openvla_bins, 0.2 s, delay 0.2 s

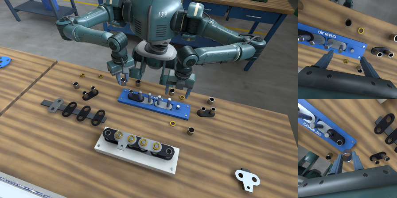R -127 -91 756, -4 62 78, -83 42 -37, 28. L 130 -25 726, -4 61 79, 97 20 -10, 83. Base. Camera 673, 4 -62 -78

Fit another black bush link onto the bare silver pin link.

149 138 130 128 130 127 43 171 141 133 128 119 118 206 128 128 128
